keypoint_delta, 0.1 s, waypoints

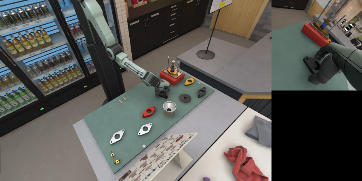R 130 813 736, 4 100 -5, 80 0 60, 74, tips 20 10 149, 31 103 150, 8 103 150, -13 48 80. Base. Camera 1685, -7 72 69, 100 10 0

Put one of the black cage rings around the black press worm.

R501499500504501501495501497t500502500i500498500m500498500r500500499 B500500500
